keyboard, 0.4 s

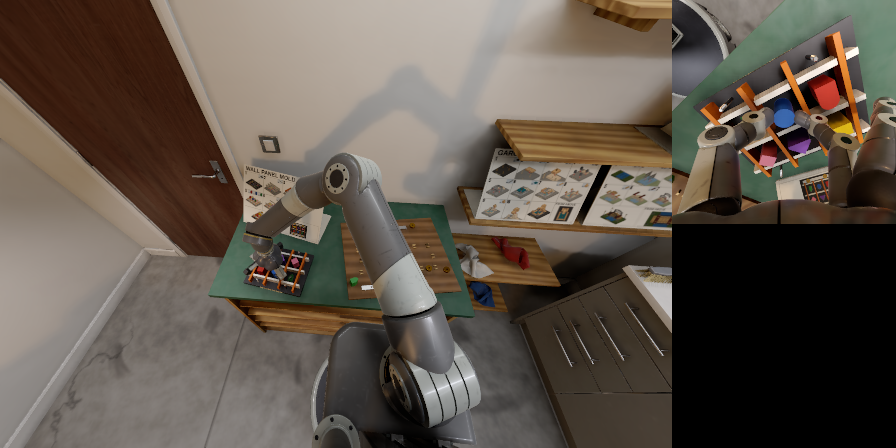R -258 870 420, -3 100 3, -72 -5 70, 24, tips 0 -25 175, 30 117 163, 0 23 177, -30 126 156. Base. Camera 1791, 0 79 61, 100 0 0

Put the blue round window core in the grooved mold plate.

> r4 z7 thumb 0 -8 1 index 0 -1 2 middle 0 10 2
